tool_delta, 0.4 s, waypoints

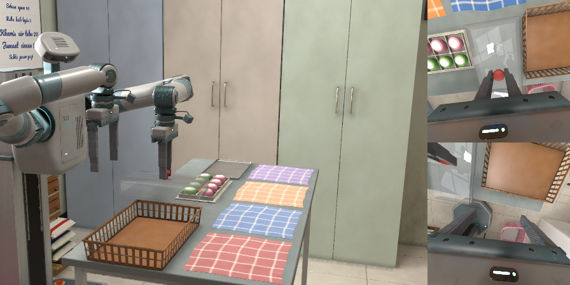R -322 367 1409, 0 100 0, -20 0 -98, 128. L -155 445 1559, -1 100 0, -25 0 -97, 31. Base. Camera 569, 0 21 98, 100 -2 0

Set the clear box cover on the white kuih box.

R500500500500500500500 L521432489500501451497
